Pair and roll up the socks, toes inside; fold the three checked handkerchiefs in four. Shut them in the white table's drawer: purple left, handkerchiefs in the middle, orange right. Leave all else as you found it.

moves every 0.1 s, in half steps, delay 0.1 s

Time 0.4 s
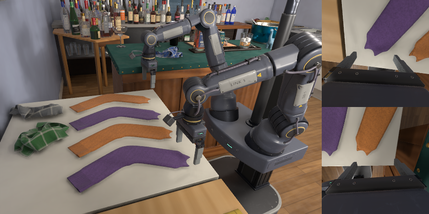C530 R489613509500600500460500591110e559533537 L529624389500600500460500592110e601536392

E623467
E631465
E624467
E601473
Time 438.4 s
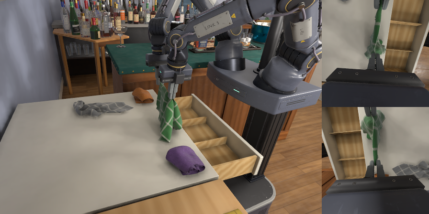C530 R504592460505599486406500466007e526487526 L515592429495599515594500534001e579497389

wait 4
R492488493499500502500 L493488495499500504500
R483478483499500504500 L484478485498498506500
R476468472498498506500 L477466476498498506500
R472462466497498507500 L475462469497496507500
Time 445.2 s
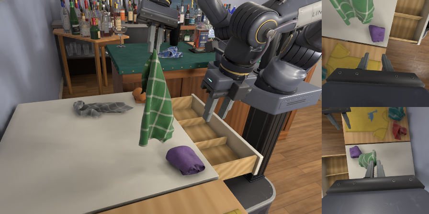C530 R497542397492586450407475472007e532489499 L537572362488598514591506541037e617490373

hold
hold
R502498505 L500498504
hold
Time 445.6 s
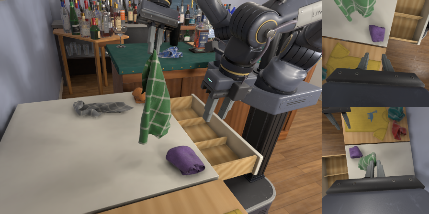C530 R496542397492586450407475472007e532489499 L537572362488598514591506541037e617490373

R500498504
hold
hold
hold
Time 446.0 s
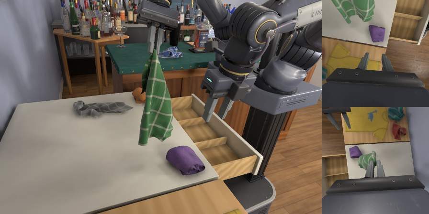C530 R496542398492586450407475472007e532489499 L537572363488598514591506541037e617490373

hold
hold
hold
hold
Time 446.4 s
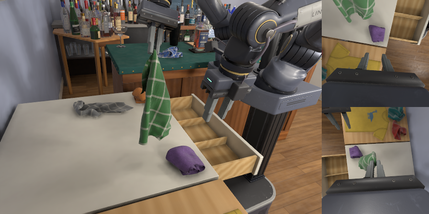C530 R496542398492586450407475472007e532489499 L537572363488598514591506541037e617490373

hold
hold
hold
hold
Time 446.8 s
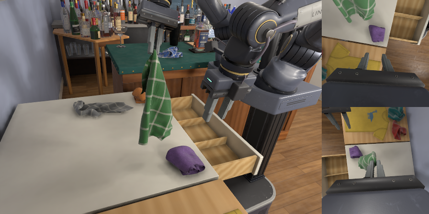C530 R496542398492586450407475472007e532489499 L537572363488598514591506541037e617490373

hold
hold
hold
hold
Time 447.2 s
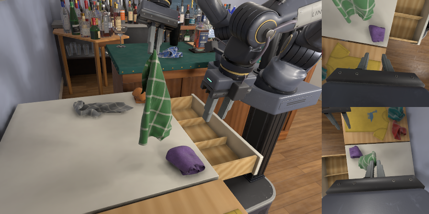C530 R496542398492586450407475472007e532489499 L537572363488598514591506541037e617490373

hold
hold
hold
hold
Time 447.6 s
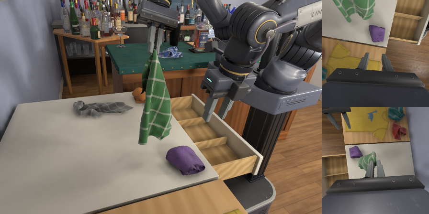C530 R496542398492586450407475472007e532489499 L537572363488598514591506541037e617490373

hold
hold
hold
hold
R502508507
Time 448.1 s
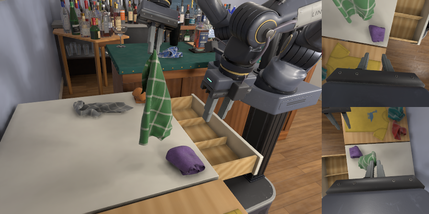C530 R496542398492586450407475472007e532489499 L537572363488598514591506541037e617490373

R500522511501500498500
R496534516
R497540520501498498500
R494548528503498497500
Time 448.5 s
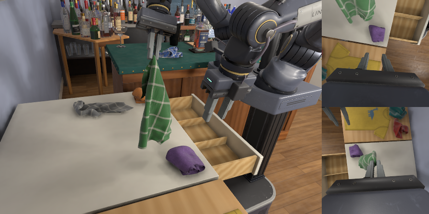C530 R496548400493587451407476472007e531489501 L537572363488598514591506541037e617490373

R491552535506498496500
R487552540508498497500
R486552544508496497500
R484552547508496497500
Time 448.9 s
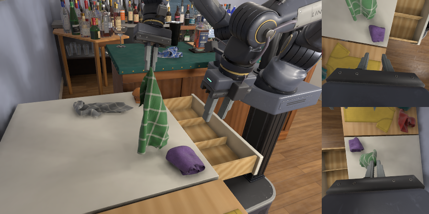C530 R493561408496589455407480468007e526492505 L537572363488598514591506541037e617490373

R486550548508498497500
R487550546508498497500 L499498504
R484552547508498497500 L496502505501500498500
R482554549510498497500 L489510506
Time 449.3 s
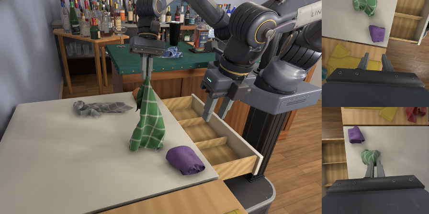C530 R490571416499592460407484466007e524494508 L537572363488598514591506541037e617490373

R482554549510498497500 L484516509
R484552547509498499500 L478522513
R486552548509498499500 L473526513
R485554550510498497500e479528516 L468530516501500498500
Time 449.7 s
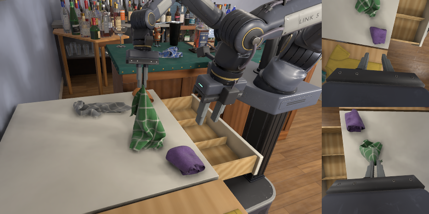C530 R486583426501594466408488464007e520498511 L532577364489598514591505541037e613493372

R481554550510498497500 L468530516
R482552547508498497500 L471530519
R485550546508498497500 L474532518499500497500
R486550544507500498500 L473534520
